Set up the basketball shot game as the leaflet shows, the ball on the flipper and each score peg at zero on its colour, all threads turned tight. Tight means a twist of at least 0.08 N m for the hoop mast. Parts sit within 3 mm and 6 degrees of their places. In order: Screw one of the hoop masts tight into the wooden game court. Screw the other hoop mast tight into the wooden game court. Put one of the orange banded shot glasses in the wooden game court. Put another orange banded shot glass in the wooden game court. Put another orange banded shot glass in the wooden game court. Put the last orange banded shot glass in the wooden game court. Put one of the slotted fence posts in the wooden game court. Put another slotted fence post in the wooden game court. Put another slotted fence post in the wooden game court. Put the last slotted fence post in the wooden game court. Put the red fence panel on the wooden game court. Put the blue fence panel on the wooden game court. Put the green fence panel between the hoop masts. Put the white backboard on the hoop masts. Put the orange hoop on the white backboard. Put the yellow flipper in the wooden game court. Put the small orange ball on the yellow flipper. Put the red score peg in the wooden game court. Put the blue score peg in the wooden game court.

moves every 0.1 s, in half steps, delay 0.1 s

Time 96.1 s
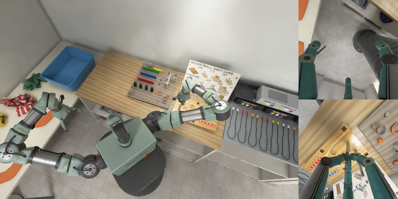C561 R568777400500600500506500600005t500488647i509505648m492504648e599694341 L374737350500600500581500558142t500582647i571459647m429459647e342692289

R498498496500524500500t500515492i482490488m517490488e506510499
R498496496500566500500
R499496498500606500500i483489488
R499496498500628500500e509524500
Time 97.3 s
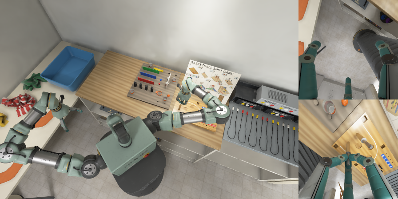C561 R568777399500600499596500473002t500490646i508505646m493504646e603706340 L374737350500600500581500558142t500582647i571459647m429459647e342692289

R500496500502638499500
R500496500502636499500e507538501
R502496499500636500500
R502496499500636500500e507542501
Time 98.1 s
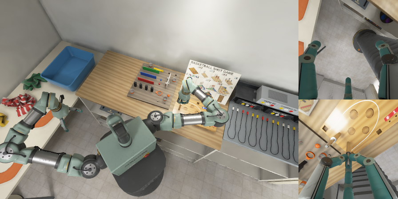C561 R568777400499600500481500402002t500491646i508505646m493505646e605717340 L374737350500600500581500558142t500582647i571459647m429459647e342692289

R502496499500638500500e504546507
R502496499500636500500
R502494499500636500500
R501496497500636500500e500542509
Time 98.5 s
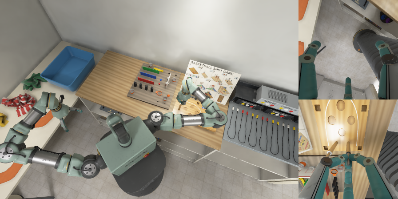C561 R568777400499600500416500445002t500491646i508505646m493505646e605724340 L374737350500600500581500558142t500582647i571459647m429459647e342692289

R501494497500636500500
R501496497500636500500e497544515
R501494497500636500500
R501494497500636500500e497544513
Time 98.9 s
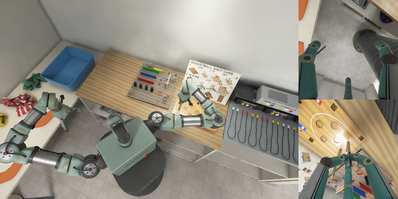C561 R568777400500600501402500521002t500491646i508505646m493505646e605731341 L374737350500600500581500558142t500582647i571459647m429459647e342692289

R501496497500636500500m515488488
R501494497500636500500
R501494497500614500500
R500494496500570500500
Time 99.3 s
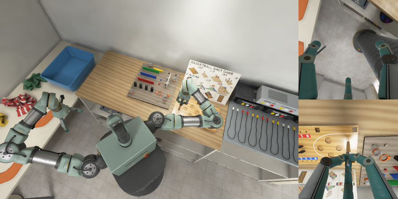C561 R568777400500600500456500590002t500490646i509504646m493504646e604739343 L374737350500600500581500558142t500582647i571459647m429459647e342692289

R498494496500530500500
hold
hold
hold
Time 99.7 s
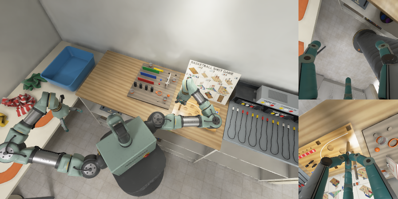C561 R568777400500600500476500597002t500490646i509504646m493504646e604740344 L374737350500600500581500558142t500582647i571459647m429459647e342692289

Rm514488489
hold
R498492496
Re500504504
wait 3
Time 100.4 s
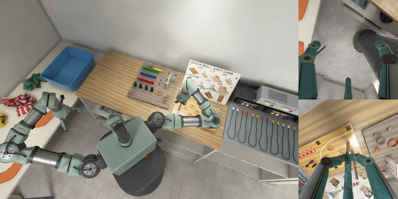C561 R568777400500600500475500597002t500490646i509504646m493504646e604741344 L374737350500600500581500558142t500582647i571459647m429459647e342692289

Rt500511494i487492492m511491492
R498492496500492500500t500504499i495497498m504497498
R498492496500456500500t500499500i501500500m499500500
R500492496500414500500t500498500i502501500m498501500
R501494497500380500500t500497499i503502499m498501499e506462490
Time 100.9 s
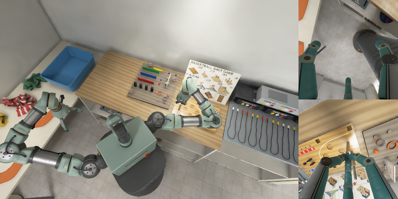C561 R568777400500600500456500590006t500488647i510505647m491505647e605739344 L374737350500600500581500558142t500582647i571459647m429459647e342692289

R501496497500368500500t500496499i503502499m497502499
R499498498500364500500t500497500
R501498497500364500500i502501500m497502500e502456495
R501498497500364500500
